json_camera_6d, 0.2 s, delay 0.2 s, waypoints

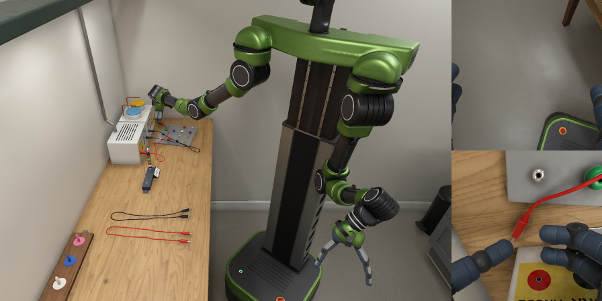R -405 -190 1839, -12 76 64, -5 64 -77, 23, tips 0 -21 129, 12 19 131, -12 20 131. L 353 364 901, -13 99 6, -89 -14 44, 126, tips 0 75 145, 12 -74 147, -12 -74 147. Base. Camera 961, 3 -82 -58
{"right": {"position": [-0.405, -0.190, 1.839], "rotation": [0.992, 0.119, 0.040, -0.045, 0.639, -0.768], "gripper": 0.023, "thumb": [0.000, -0.021, 0.129], "index": [0.012, 0.019, 0.131], "middle": [-0.012, 0.020, 0.131]}, "left": {"position": [0.353, 0.364, 0.901], "rotation": [-0.446, -0.002, -0.895, -0.886, -0.142, 0.442], "gripper": 0.126, "thumb": [0.000, 0.075, 0.145], "index": [0.012, -0.074, 0.147], "middle": [-0.012, -0.074, 0.147]}, "base": [0.000, 0.000, 0.000]}

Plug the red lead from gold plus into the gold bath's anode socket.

{"right": {"position": [-0.404, -0.185, 1.850], "rotation": [0.982, 0.190, -0.016, -0.134, 0.628, -0.767], "gripper": 0.024, "thumb": [0.000, -0.021, 0.129], "index": [0.012, 0.020, 0.130], "middle": [-0.012, 0.020, 0.130]}, "left": {"position": [0.353, 0.364, 0.901], "rotation": [-0.446, -0.001, -0.895, -0.886, -0.143, 0.441], "gripper": 0.126, "thumb": [0.000, 0.075, 0.145], "index": [0.012, -0.074, 0.147], "middle": [-0.012, -0.074, 0.147]}, "base": [0.000, 0.000, 0.000]}
